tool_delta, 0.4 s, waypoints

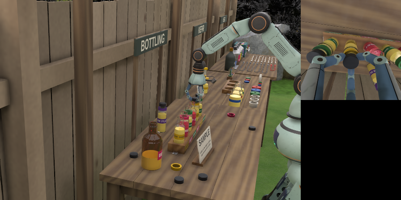R 280 578 1917, -1 100 0, -67 -1 -74, 31, tips 0 -23 144, 20 12 144, -20 13 144. Base. Camera 743, 1 30 96, 100 -4 0

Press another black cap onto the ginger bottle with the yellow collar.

R501500501500501500501t500497500i502501500m498501500 B500500500
